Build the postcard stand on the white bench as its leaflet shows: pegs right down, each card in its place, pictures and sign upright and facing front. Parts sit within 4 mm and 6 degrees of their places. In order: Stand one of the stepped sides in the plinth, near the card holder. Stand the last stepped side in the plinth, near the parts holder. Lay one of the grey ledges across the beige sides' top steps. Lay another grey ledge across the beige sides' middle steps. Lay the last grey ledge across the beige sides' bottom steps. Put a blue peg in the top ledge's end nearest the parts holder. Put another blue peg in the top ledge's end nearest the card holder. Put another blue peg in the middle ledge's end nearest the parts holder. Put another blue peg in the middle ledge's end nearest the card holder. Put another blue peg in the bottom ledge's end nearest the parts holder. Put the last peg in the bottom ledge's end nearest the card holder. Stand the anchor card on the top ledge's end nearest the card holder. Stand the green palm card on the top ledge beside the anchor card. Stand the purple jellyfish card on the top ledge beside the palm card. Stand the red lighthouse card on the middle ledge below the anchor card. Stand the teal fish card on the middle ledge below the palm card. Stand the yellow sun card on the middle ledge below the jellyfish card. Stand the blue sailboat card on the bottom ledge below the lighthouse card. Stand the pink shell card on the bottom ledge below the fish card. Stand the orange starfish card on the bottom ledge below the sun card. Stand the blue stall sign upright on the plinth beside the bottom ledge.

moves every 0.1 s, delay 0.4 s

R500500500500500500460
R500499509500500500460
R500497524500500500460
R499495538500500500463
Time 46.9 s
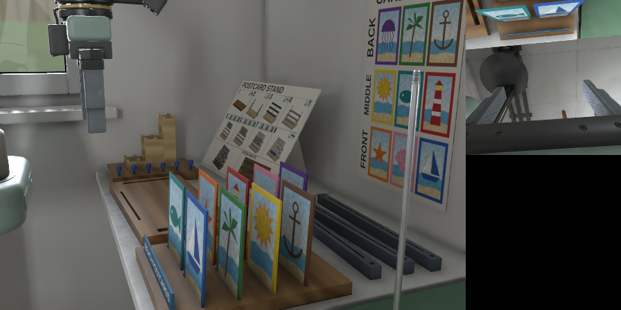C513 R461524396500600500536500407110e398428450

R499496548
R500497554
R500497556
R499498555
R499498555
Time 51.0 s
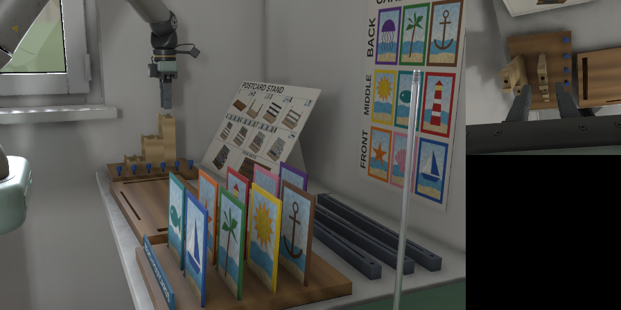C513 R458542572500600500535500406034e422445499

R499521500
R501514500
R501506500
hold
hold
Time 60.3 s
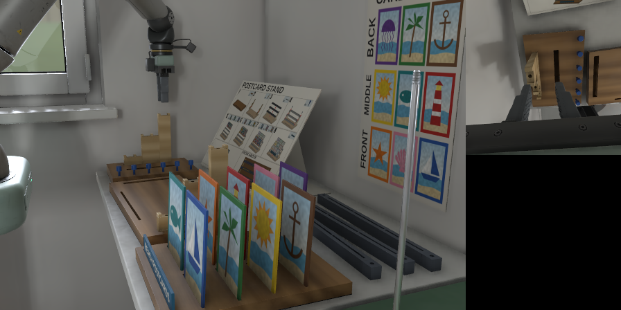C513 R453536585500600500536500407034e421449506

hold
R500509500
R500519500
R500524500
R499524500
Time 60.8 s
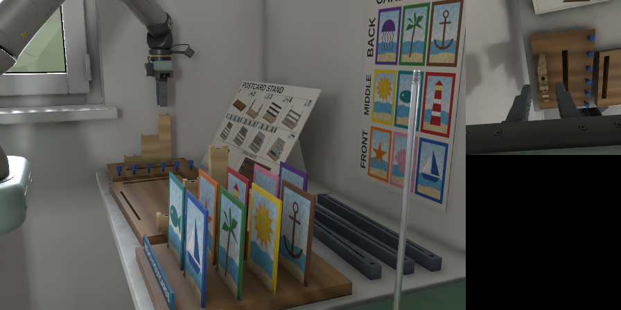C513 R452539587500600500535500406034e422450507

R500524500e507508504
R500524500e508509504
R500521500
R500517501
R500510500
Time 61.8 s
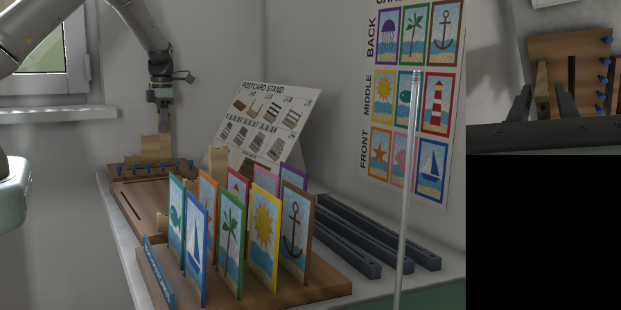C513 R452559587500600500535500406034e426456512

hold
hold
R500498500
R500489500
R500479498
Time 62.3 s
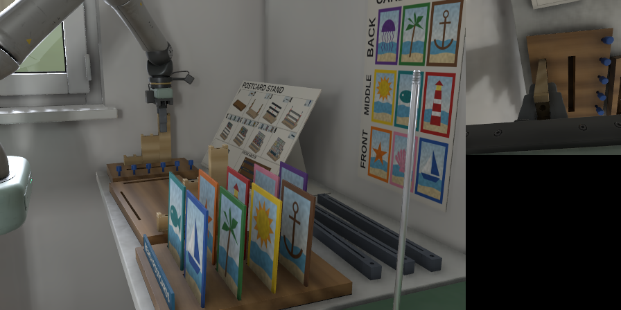C513 R452559587501600500535500406014e426456512

R502474491
R504474482500499501500
R507476469500498501500
R509480459
R510486453500499500500
R510493452499498500500
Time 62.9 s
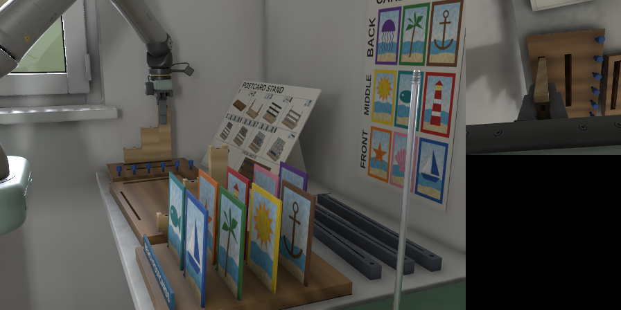C513 R453550584501600500536500407014e424450506

R510500451499498500500
R510506452
R509513457500499501500
R508519465
R505521478499499500500e508502493
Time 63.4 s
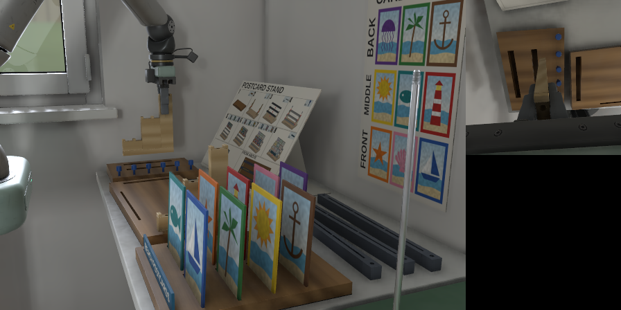C513 R458542561501600500539500408014e419439489

R502518491
R500511498
R500503500
hold
hold
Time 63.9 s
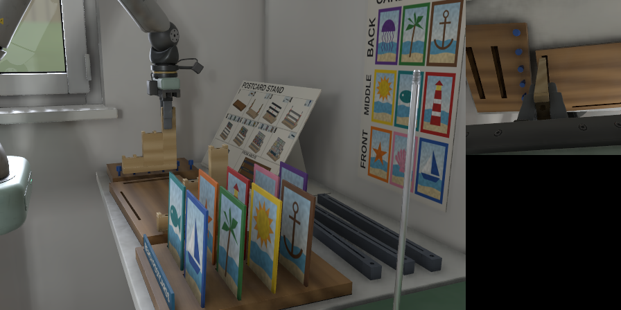C513 R462551542500600500541500409014e421438483

R500501500
R500503500
R500504500
R500504500
R500504500
R500504500
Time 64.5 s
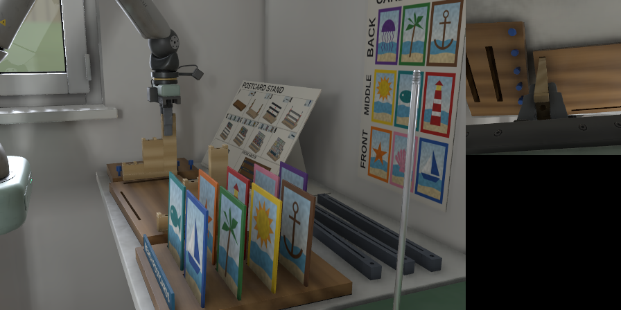C513 R462554542500600500541500409014e421439484

R500505500
R500505500
R500505500
R500505500
R500504500
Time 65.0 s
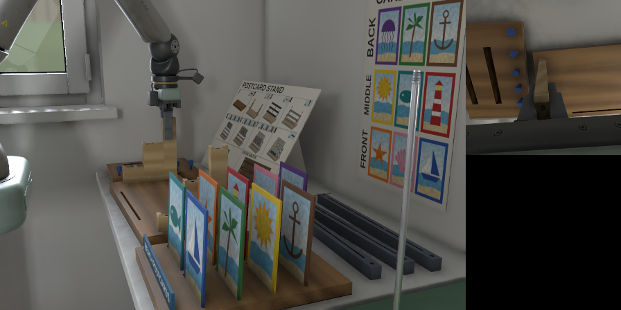C513 R462556542500600500541500409014e423440485

hold
hold
R500501500500499500526
hold
hold
R500501500500500500500
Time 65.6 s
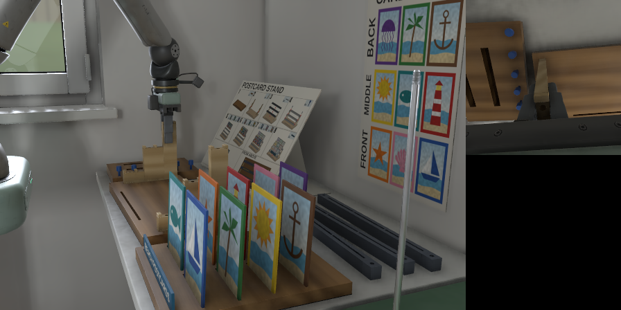C513 R462558542500600500541500409014e423440485

hold
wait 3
R500492500
R500476500
R500463499500501500500
R502458498500502500500
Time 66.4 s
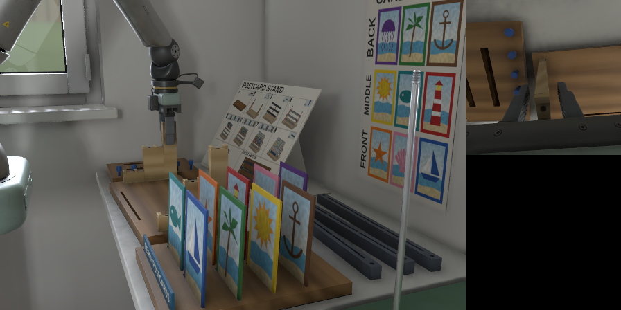C513 R462558542500600500541500409040e424441485

R508461494500505500500
R517469487500508500500
R528480478500511500500
R537490471500514500500
R541498467500516501500
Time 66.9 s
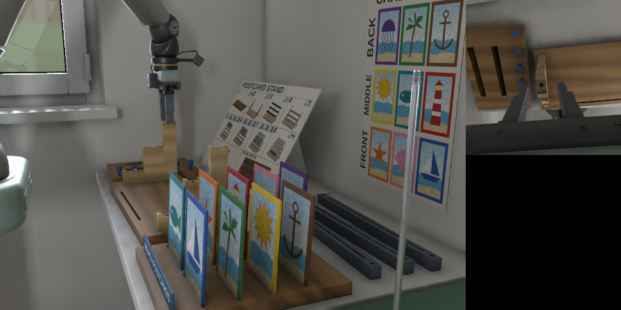C513 R464540541501600500537500407040e415435480

R542505467500518500500
R541509468500518500500
R539510469500518500500
R537511470500519500500
R535513471500518499500e521512493
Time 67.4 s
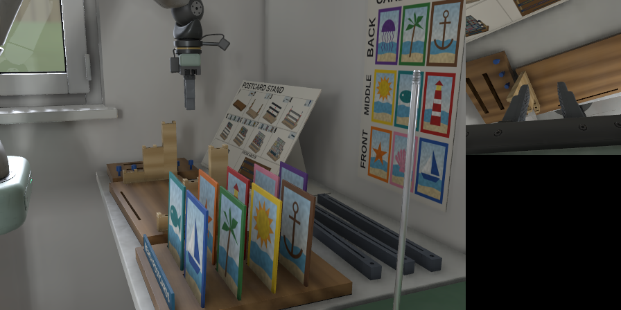C513 R483535525500600500510500401040e419436475

R534514471500518499500
R533514472500518500500
R532514473500518500500
R532515472500518500500
R533516472499519499500
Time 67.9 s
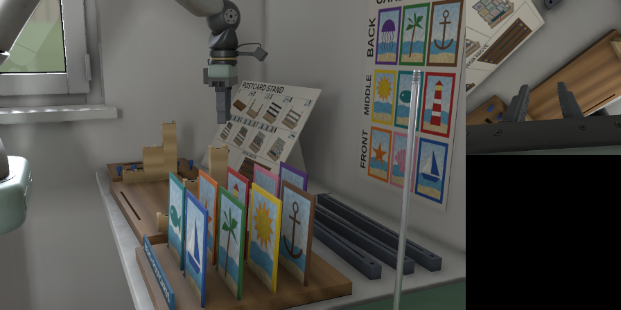C513 R504542509500600500475500403040e431443472

R533516472499519499500
R532517472500518500500
R532518470500518500500
R533519470500518499500
R534519469500518499500
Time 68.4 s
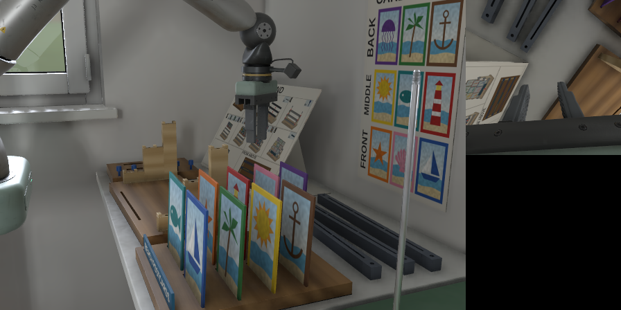C513 R522550494500600500443500418040e444453471

R535521468500518500500
R536522468500517500500
R536523467500516499500
R534523467500515499500
R529521472500512499500
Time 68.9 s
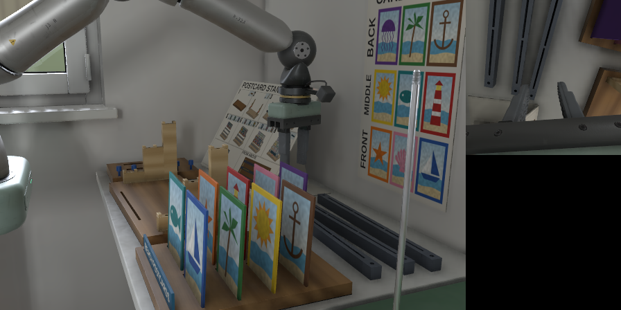C513 R541561477499600500418500443040e457469467

R522518479500508499500
R513512488500504500500
R505505495500502500500
hold
hold
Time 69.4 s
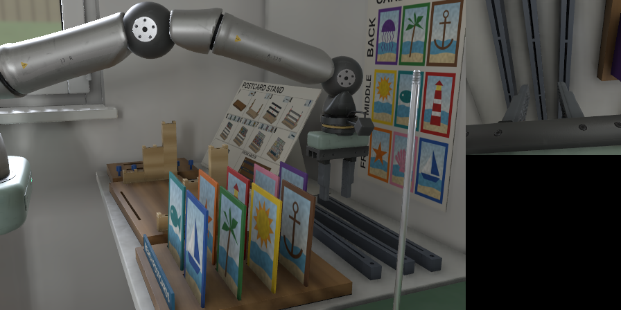C513 R558572461500600500406500465040e469495461

hold
B501500500
B510500500
B524500500
B536500500
R501501500 B537500500
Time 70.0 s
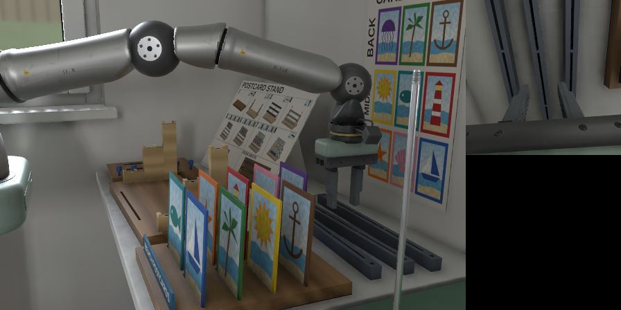C513 R559574460500600500406500467040e470499461

B526500501
hold
hold
hold
hold
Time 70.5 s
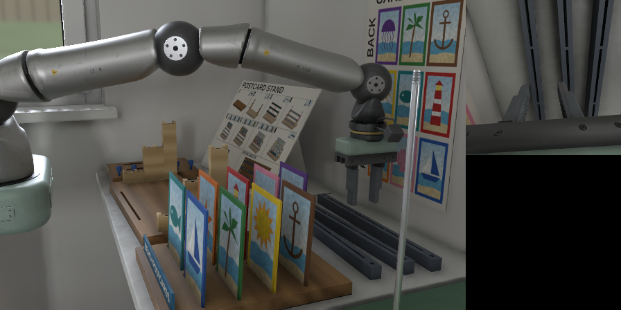C513 R573574465500600500406500466040e485499467

hold
R499508498
R498517496500501500500
R498522496
R499521498
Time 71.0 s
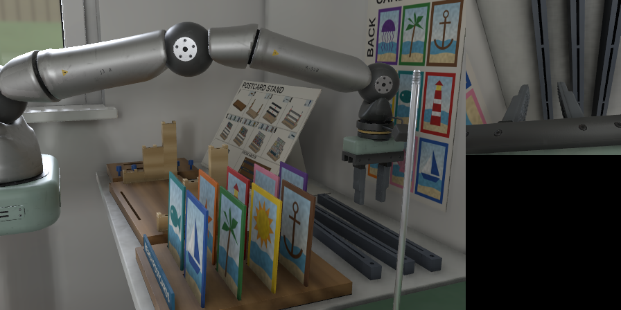C513 R574574466500600500406500466040e485499466

R500519500
R500515500
R500508500
hold
hold
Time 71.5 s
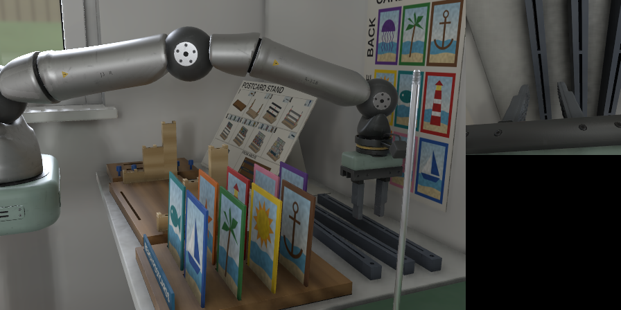C513 R573583464500600500406500467040e486503466

R500500500500500500460
hold
hold
hold
R500498500
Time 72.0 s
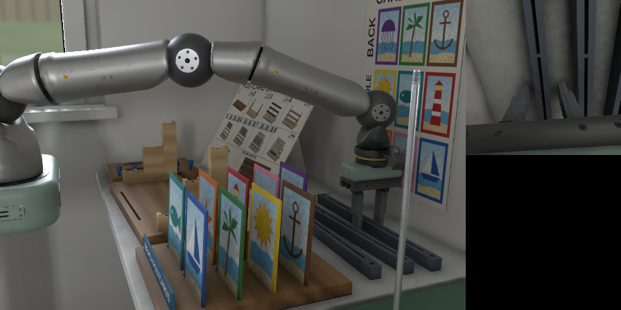C513 R573586464500600500406500467039e486504466

R500486500
R500471500
R498459499
R494455498
R485454496501499499500
R476457495
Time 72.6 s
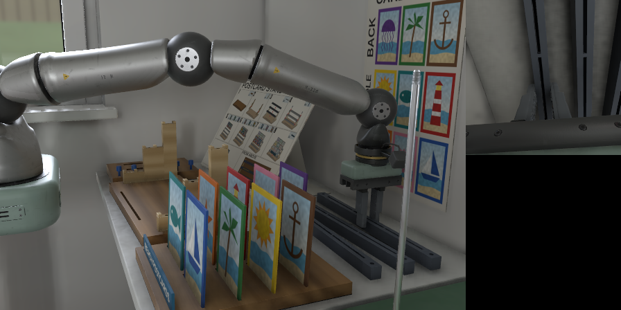C513 R573582464500600500406500467019e485500466

R466461496500499499500
R461467499500499499500
R457471504501499499500
R455476508501499499500
R453480512501499499500
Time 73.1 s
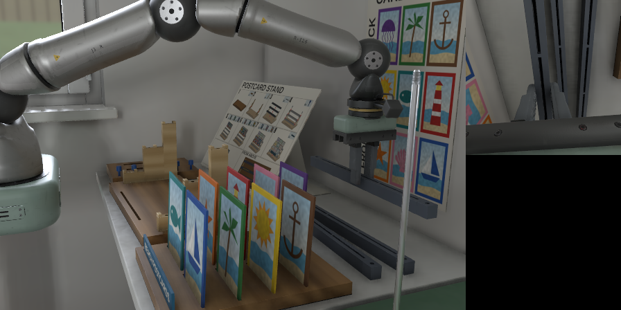C513 R565558462502600501406502466019e474473465

R453483515501499499500
R454486518501498499500
R455488521501498499500
R455490523501499498500
R456491525
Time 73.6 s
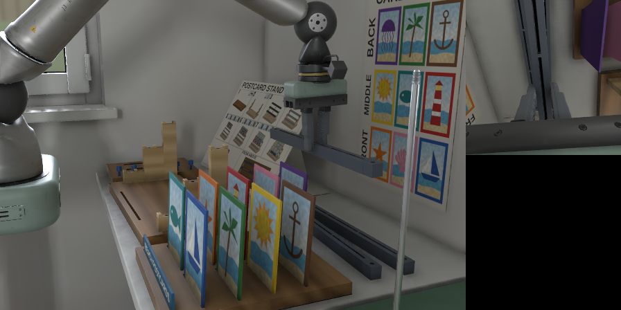C513 R540545466505600502407506464019e452447467

R456492527500499499500
R457494528501498499500
R458495529501499499500
R459496530501499499500
R459497531501499499500
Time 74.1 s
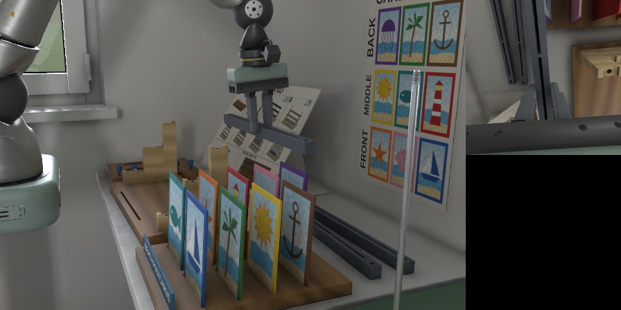C513 R515539478509600504408510462019e430433470

R460498530501499499500
R466500528
R474503523500499499500
R484506514
R492508506
